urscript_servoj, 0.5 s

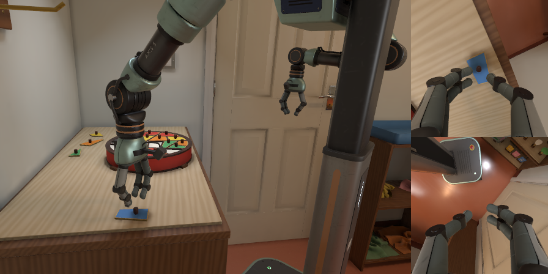R joints -45 -3 140 -2 -94 1, 180 -231 160, 0 0 -100, 100 -6 0, 25, tips 0 -22 146, 12 21 146, -12 21 146. L joints -44 66 85 71 -44 -78, 205 585 63, 0 0 -100, -33 94 0, 25, tips 0 21 146, 12 -20 147, -12 -20 147. Torso joints 939. Base. Camera -280 915 382, 61 -74 -29, -76 -65 3
servoj([-0.7941, -0.0578, 2.4351, -0.0398, -1.6360, 0.0119]) # right
rq_move(204) # right
set_thumb([0.000, -0.022, 0.146]) # right
set_index([0.012, 0.021, 0.146]) # right
set_middle([-0.012, 0.021, 0.146]) # right
servoj([-0.7697, 1.1447, 1.4751, 1.2329, -0.7671, -1.3571]) # left
rq_move(205) # left
set_thumb([0.000, 0.021, 0.146]) # left
set_index([0.012, -0.020, 0.147]) # left
set_middle([-0.012, -0.020, 0.147]) # left
set_torso([0.939])
set_base([0.000, 0.000, 0.0000])

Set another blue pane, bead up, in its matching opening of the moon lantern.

servoj([-0.7938, -0.0586, 2.4351, -0.0406, -1.6364, 0.0113]) # right
set_index([0.012, 0.021, 0.147]) # right
set_middle([-0.012, 0.021, 0.147]) # right
servoj([-0.6621, 1.0319, 1.4013, 1.1589, -0.8326, -1.4281]) # left
rq_move(230) # left
set_thumb([0.000, 0.014, 0.146]) # left
set_index([0.012, -0.013, 0.147]) # left
set_middle([-0.012, -0.013, 0.147]) # left
set_base([0.000, 0.000, -0.0001])
